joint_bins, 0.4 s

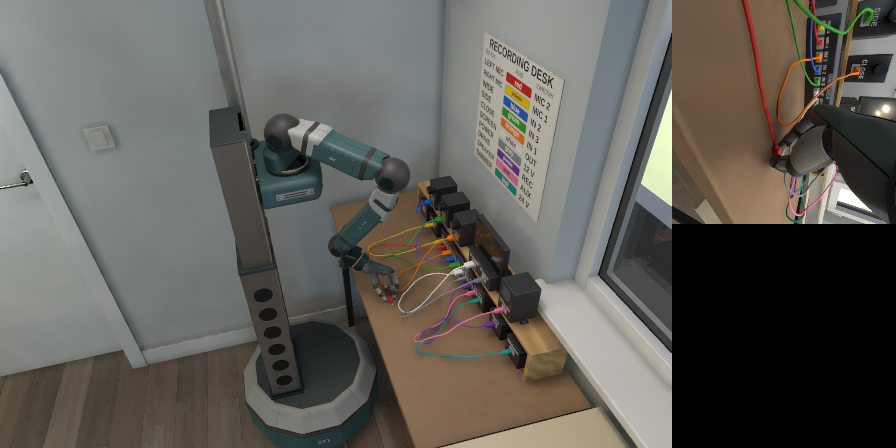R joints 36 98 120 -93 -58, 302 -203 13, 8 -69 -72, 99 11 0, 2, tips 15 35 125, 15 60 126, 6 44 74. Torso joints 804. Base. Camera -13 -1339 1219, 12 79 -60, 97 -21 -9

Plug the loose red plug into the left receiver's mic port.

128 128 128 128 128 0 130 139 123 131 117 123 128 128 126 128 128 128 128
